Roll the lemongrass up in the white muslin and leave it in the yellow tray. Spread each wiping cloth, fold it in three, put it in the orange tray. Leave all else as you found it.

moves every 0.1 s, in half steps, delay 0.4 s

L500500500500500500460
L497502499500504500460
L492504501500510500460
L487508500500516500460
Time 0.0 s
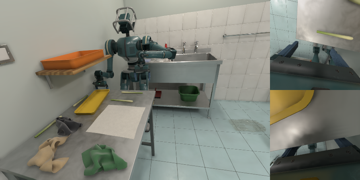C525 R399642549500600501404500527110e409613618 L504600507500600500404500527110e573554536

L485510499500520500461
L481512500500524500500
L478512499500526500500
L477514500500530500500
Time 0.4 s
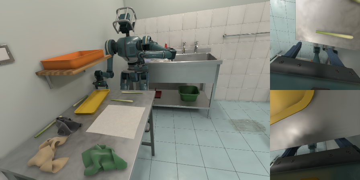C525 R399642549500600501404500527110e409613618 L503601507500600500406500534079e572555535

L475514500500532500500
L472516499500534500500
L472516499500536500500
L472516499500536500500
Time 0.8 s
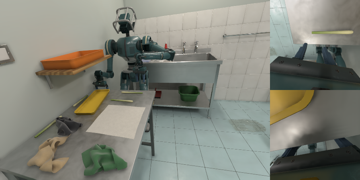C525 R399642549500600501404500527110e409613618 L498603507500600500414500551049e568556533

L472516499498534501500
L472516499498534501500
L474516498500534500500
L472516499500534500500
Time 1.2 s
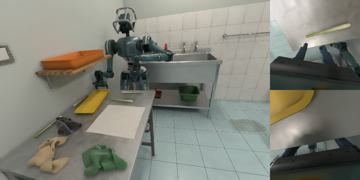C525 R399642549500600501404500527110e409613618 L493607506500600501431500572049e563558531

L472516499500534500500
L473516501500536500500
L472516499500536500500
L472516499500534500500
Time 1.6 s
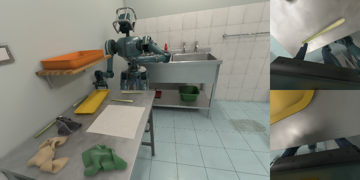C525 R399642549500600501404500527110e409613618 L487610506500600500451500587049e558559529

L472516499500534500500e477498493
L473516501498534501500
L473516501498534501500
L475516500500534500500
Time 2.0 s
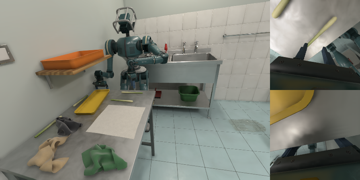C525 R399642549500600501404500527110e409613618 L481614506500600500475500597049e552561528

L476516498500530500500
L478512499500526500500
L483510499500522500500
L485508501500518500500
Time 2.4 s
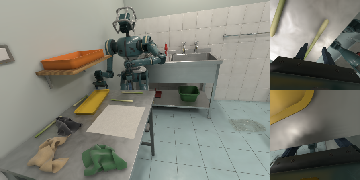C525 R399642549500600501404500527110e409613618 L475617506500600500501500600049e547561527

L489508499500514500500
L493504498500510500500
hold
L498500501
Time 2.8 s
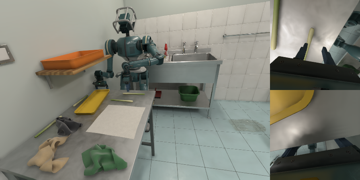C525 R399642549500600501404500527110e409613618 L471620506500600500518500598049e543561526

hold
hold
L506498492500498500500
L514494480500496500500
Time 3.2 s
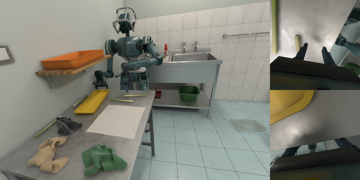C525 R399642549500600501404500527110e409613618 L470620505500600500522500597049e542562526

L524490466500492500500
L529488456500490500500
L534490450501490502500
L534496450501490502500
L529508454500492500500
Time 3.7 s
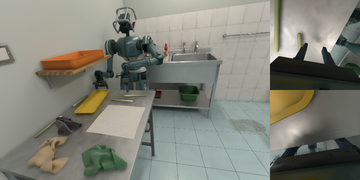C525 R399642549500600501404500527110e409613618 L473619502500600500519500598049e544561526

L524520460497492499500
L517528475
L509532489500498500500
L501524497
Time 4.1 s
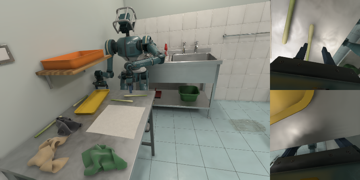C525 R399642549500600501404500527110e409613618 L480619491500600501512500599049e547560526

L500512500
L500502500
hold
hold
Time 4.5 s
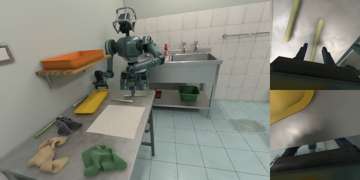C525 R399642549500600501404500527110e409613618 L482625488500600500510500600049e546562527

L500502500
L500506500
L500508500
L500510500
L500510500
L500510500
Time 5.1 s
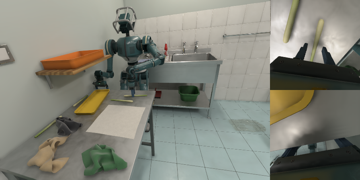C525 R399642549500600501404500527110e409613618 L482625488500600500510500599049e546562527

L500510500
L500510500
L500508500
L500500500
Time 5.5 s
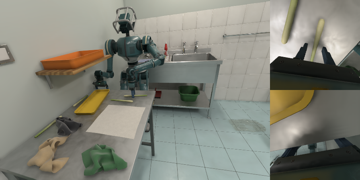C525 R399642549500600501404500527110e409613618 L482627488500600500510500599049e546563527

hold
hold
hold
hold
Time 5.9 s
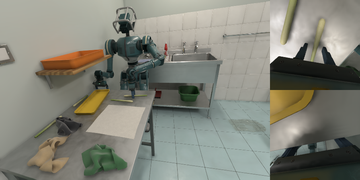C525 R399642549500600501404500527110e409613618 L482628488500600500510500599050e546563527

hold
L500466500
L501438502
L500450500
hold
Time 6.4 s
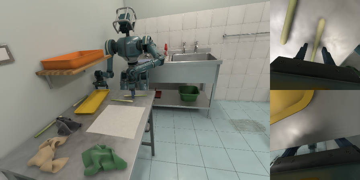C525 R399642549500600501404500527110e409613618 L482628488500600500510500599049e546563527

hold
hold
L498514501
L498530501
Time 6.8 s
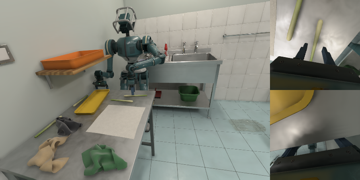C525 R399642549500600501404500527110e409613618 L482619488500600500510500599049e547560526

L500540500
L500536500
L500522500
hold
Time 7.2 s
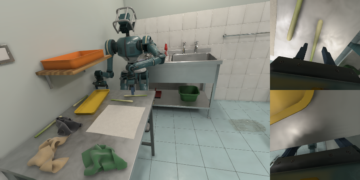C525 R399642549500600501404500527110e409613618 L482621488500600500510500599049e546561527

hold
hold
L500500500500500500495
hold
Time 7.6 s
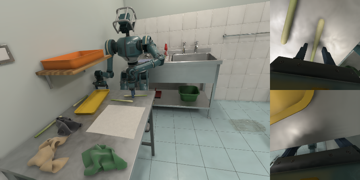C525 R399642549500600501404500527110e409613618 L482627488500600500510500600049e546564527

L500500500500500500495
hold
L500500500500500500495
hold
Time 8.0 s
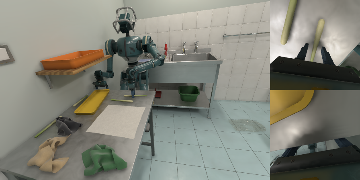C525 R399642549500600501404500527110e409613618 L482627488500600500510500599044e546564527

L500500500500500500495
hold
L500500500500500500495
hold
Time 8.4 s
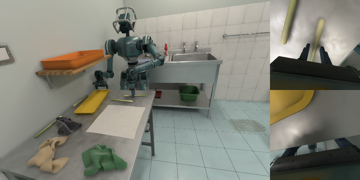C525 R399642549500600501404500527110e409613618 L482627488500600500510500599035e546564527

L500500500500500500495
hold
L500500500500500500495
hold
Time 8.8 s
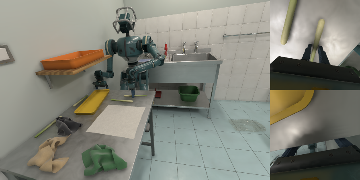C525 R399642549500600501404500527110e409613618 L482627488500600500510500599025e546564527

L500500500500500500495
hold
L500500500500500500495
hold
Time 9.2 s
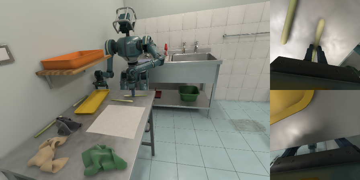C525 R399642549500600501404500527110e409613618 L482627488500600500510500599015e546564527

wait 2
L502484499
L504468501
L507460502500498500500
L508460504501496497500
L508460506499492498500
L510464509500488500500
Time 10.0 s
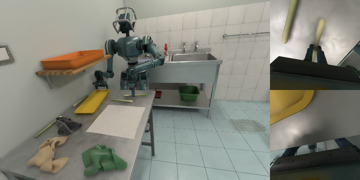C525 R399642549500600501404500527110e409613618 L482624488500600500510500599015e547562527

L515472512500482500500
L515476514500476500500
L516480516502470499500e522488503
L519482519502466499500
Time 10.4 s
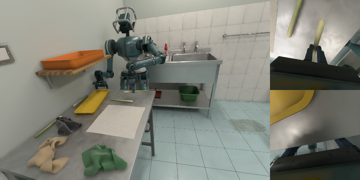C525 R399642549500600501404500527110e409613618 L484616489500600500504500600015e549559527

L519484519500466500500
L520484521500466500500
L520484521500466500500
L519482519500466500500
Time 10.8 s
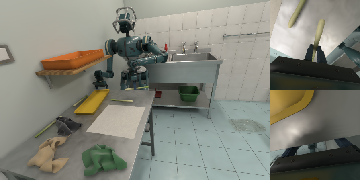C525 R399642549500600501404500527110e409613618 L488611493501600500483500599015e554557527

L519482519500466500500
L517484519503466501500
L520484521503466501500
L520484521500466500500
